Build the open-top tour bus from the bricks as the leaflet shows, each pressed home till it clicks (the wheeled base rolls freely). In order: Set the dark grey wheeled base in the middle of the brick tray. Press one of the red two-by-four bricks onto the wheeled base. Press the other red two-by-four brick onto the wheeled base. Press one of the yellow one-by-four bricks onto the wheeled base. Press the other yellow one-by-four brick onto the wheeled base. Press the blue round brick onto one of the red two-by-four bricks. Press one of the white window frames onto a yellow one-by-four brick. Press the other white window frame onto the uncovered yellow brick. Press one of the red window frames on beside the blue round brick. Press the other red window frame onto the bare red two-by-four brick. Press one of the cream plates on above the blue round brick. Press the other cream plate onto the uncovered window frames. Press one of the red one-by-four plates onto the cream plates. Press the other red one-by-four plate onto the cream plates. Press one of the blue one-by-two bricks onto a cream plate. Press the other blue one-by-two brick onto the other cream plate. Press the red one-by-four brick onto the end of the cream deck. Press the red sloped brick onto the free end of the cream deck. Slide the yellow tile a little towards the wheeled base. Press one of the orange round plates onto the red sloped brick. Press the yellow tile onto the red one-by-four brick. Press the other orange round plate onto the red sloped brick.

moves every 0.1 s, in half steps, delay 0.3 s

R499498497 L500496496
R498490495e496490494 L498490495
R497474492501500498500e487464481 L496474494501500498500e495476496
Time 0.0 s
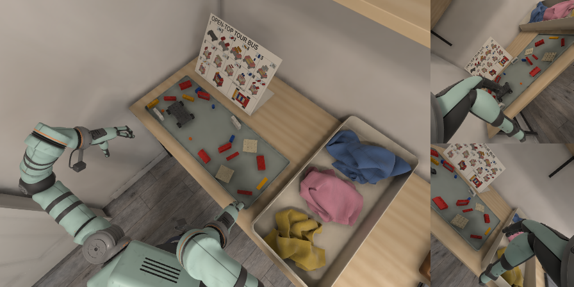C567 R502656253500600500571500570081t513490603i518589604m503590605e538628185 L414650310500600500429500430081t513510603i518411604m503410605e346657281

R495456491e478440472 L495456491503500499500e491456491
R495444491503500499500e476430471 L493446490503500499500e492446494
R496440494e475432473 L497440492e500444500
R501452498e480442482 L501448498e501450503
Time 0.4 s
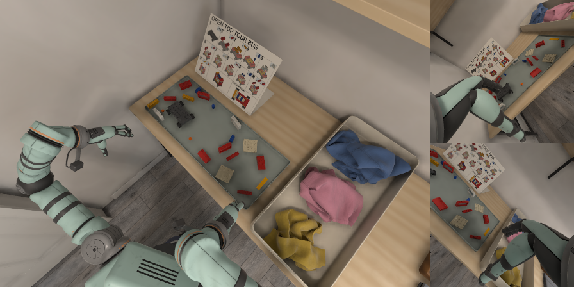C567 R502654253501600500571500570081t513490603i518589604m503590605e537624183 L414648310500600500429500430081t513510603i518411604m503410605e345655280

R504460502e486450487 L504458500e499454502
R504460502e486450487 L504458500e496454498
R501460498e485452489 L501460498e496456498
R502462496e487454490 L501462498e498458499
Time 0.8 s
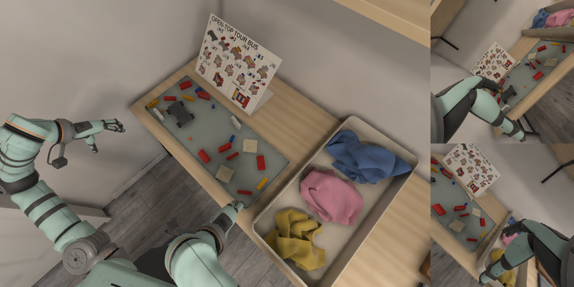C567 R501641252501600501571499570081t513490603i518589604m503590605e531608177 L413635309501600501429501430081t513510603i518411604m503410605e344643279

R503466499e488456492 L503462499500500500500e499458502
R504476500499500502500e489458495 L504472500499500502500e496458498
R505490503e495472497 L506488501e497474501
R504500500e499492502 L504498502e501494503
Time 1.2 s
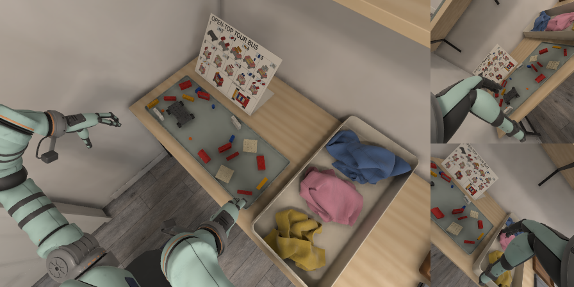C567 R502632253501600501571499570081t513490603i518589604m503590605e527597174 L413627309501600500429501429081t513510603i518411604m503410605e343633279

hold
L501496498
hold
R498492495500500500500
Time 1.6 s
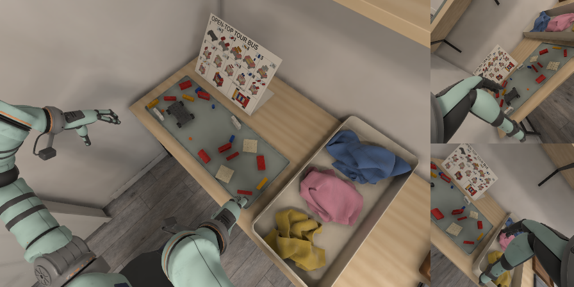C567 R502631253500600500571500571081t513490603i518589604m503590605e526591173 L414625310500600500429500430081t513510603i518411604m503410605e343628279

R495494496501500503500
R493500497501500507500
R485506500501500516500e508508502
R475512502504500528500e513512500
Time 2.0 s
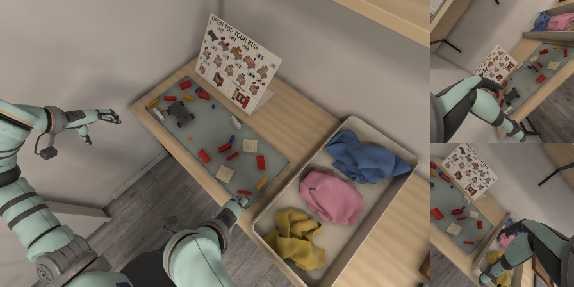C567 R503631253500600500571500571081t513490603i518589604m503590605e526591173 L414625310500600500429500430081t513510603i518411604m503410605e343628279

R462514500507500538500e521518498
R452510500508502550500e525524498
R442504497506504562500e530530496
R434496496505508575500e535536496
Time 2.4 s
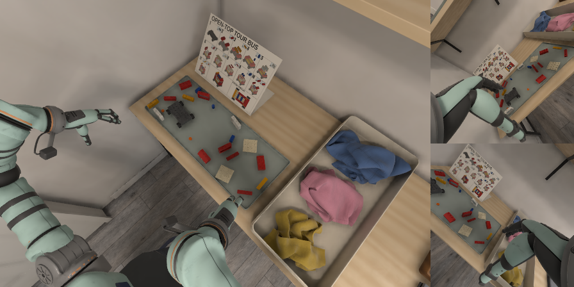C567 R499633254487599502570508571081t513490603i518589604m503590605e528592173 L414625310500600500429500430081t513510603i518411604m503410605e343628279

R429478496504514588500e538542493
R430458494500520599500e540546490
R441436495497526611500e542552484
R460414497490532621500e542554480
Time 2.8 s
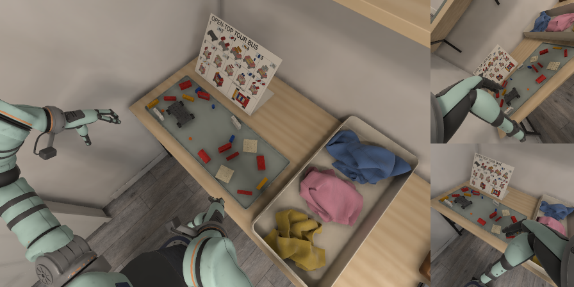C567 R482633255439579509561540568081t513490603i518589604m503590605e534598172 L414625310500600500429500430081t513510603i518411604m503410605e343628279

R487396499482534630500e543562478
R523384502473538640500e541564473
R563384507464540644500e538566469
R601396511458540648500e534564465
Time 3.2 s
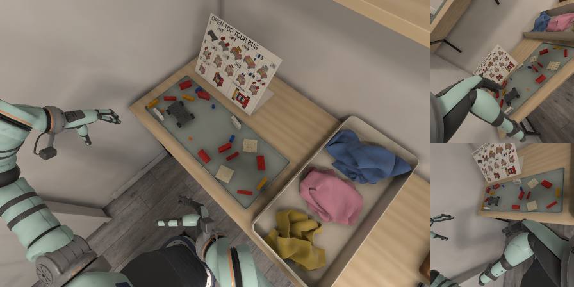C567 R470620255404519522529576558081t513490603i518589604m503590605e542608168 L414625310500600500429500430081t513510603i518411604m503410605e343628279

R635422512454538653500e532566460
R663460509451536654500
R676500504449536653500
R676540495448536650500
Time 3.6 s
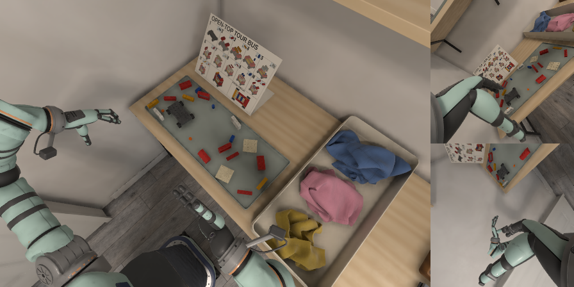C567 R484593258443439555453579539081t513490603i518589604m503590605e550620161 L414625310500600500429500430081t513510603i518411604m503410605e343628279

R665578482450536647500e512552450
R643606467451536640500e508552453
R617626453452538632500e504542453
R588636439455540622500e500534452
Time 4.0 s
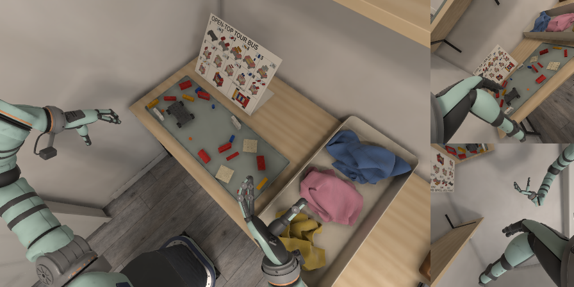C567 R529595260543464583411496545081t513490603i518589604m503590605e555632150 L414625310500600500429500430081t513510603i518411604m503410605e343628279

R560636428456542610500e498528453
R534628421455540598500e495522458
R513616415456538585500e494518460
R500600414457538573500e494510466
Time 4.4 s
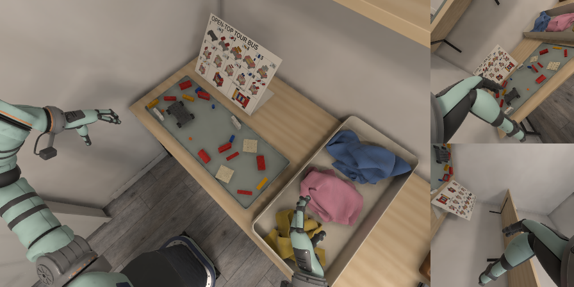C567 R552626249560547565459449575081t513490603i518589604m503590605e555641138 L414625310500600500429500430081t513510603i518411604m503410605e343628279

R491584419461534561500e495512469
R486566425466530550500e494508475
R483552433468524540500e495506482
R483538441472520531500e496504485
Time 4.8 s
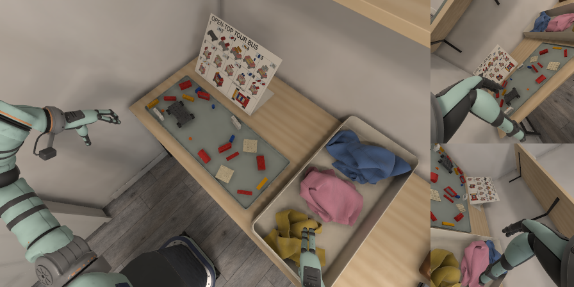C567 R554652230530591529512466593081t513490603i518589604m503590605e554645129 L414625310500600500429500430081t513510603i518411604m503410605e343628279

R486528454478516523500e497504492
R488516468486510516500e498504495
R493508481491506509500
R498502490
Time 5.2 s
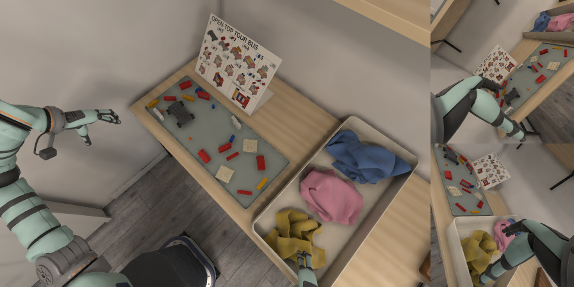C567 R550664216506600506534493594081t513490603i518589604m503590605e552647123 L414625310500600500429500430081t513510603i518411604m503410605e343628279

hold
hold
hold
hold
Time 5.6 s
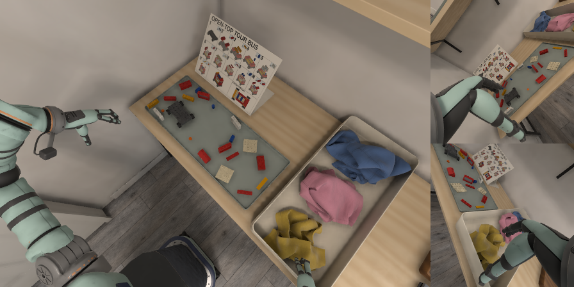C567 R548666212500600500538500593081t513490603i518589604m503590605e552646122 L414625310500600500429500430081t513510603i518411604m503410605e343628279

R499496497
R497494497
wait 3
B502501500
B509506500
B519513499
